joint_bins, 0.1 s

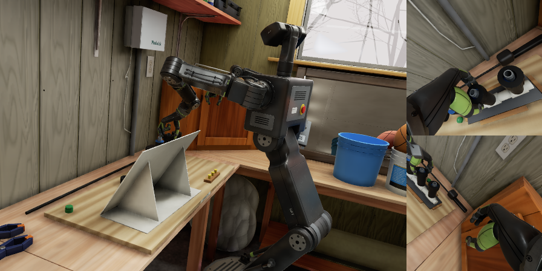R joints 86 57 -74 105 82 -67 15, 518 -207 330, 0 0 -100, 83 56 0, 35, tips 15 22 124, 24 72 126, 6 72 126, -10 40 66, -22 39 60. L joints 103 31 -125 109 53 -71 115, 508 157 173, 0 1 -100, -92 -39 0, 44, tips 15 -16 124, 24 -76 125, 6 -75 125, -10 -41 57, -22 -40 52. Torso joints 457. Base. Camera -573 1315 584, 58 -78 -24, -78 -62 12

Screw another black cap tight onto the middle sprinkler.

128 128 128 128 128 128 128 91 128 128 128 128 128 128 128 128 128 128 128 128 128 128 128 131 139 124 129 123 159 89 78 128 128 128 128 128 128 128 128 128 128 127 127 128 128 128 128 128 128 128
